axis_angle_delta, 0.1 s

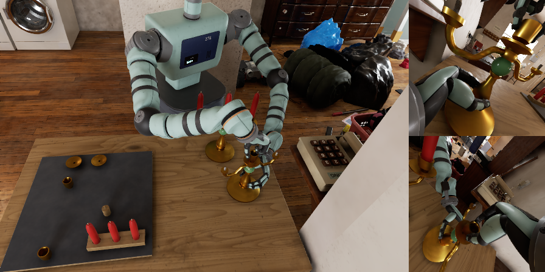R 584 -142 188, -1 0 -100, 47 88 0, 14, tips 11 20 105, 13 56 105, 5 38 58. L 585 -138 51, -14 -95 -26, -99 15 0, 32, tips 13 -15 105, 17 -59 106, 5 -60 106. Base. Camera 884 -623 790, -53 47 -71, 61 79 7

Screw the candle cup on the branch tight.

right position: 0.0 0.0 0.0; gripper: 1.8; thumb: 0.3 -0.4 0.0; index: -0.1 0.4 0.0; middle: 0.0 0.0 -0.1
left position: 0.0 0.0 0.0; rotation: 0.60 0.65 0.47 0.1; gripper: 1.7; thumb: 0.3 -2.1 -0.5; index: 0.0 1.2 -0.3; middle: -0.1 0.7 -0.2
base: 0.0 0.0 0.0
